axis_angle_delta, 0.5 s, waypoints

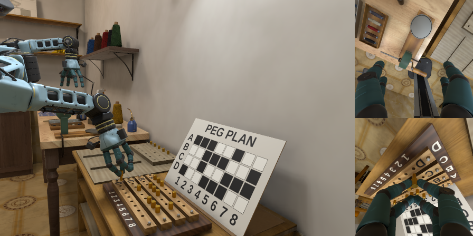R 209 -563 96, 15 -41 -90, 94 35 0, 7, tips 18 -10 130, 19 13 130, -19 6 129, -19 -5 129. L 480 110 339, 0 0 -100, 0 -100 0, 112, tips 19 66 131, 19 -66 131, -19 -66 131, -19 66 131. Base. Camera -327 -1101 383, 83 54 -15, 55 -84 4

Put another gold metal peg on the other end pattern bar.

right position: -0.1 0.0 -0.6; rotation: 0.07 0.71 -0.70 0.1; gripper: 0.0; thumb: 0.0 1.1 -0.5; index: 0.0 -1.8 -0.8; middle: 0.0 -1.3 -0.7; ring: 0.0 1.3 -0.7
left position: 0.0 0.0 0.0
base: 0.0 0.0 0.0
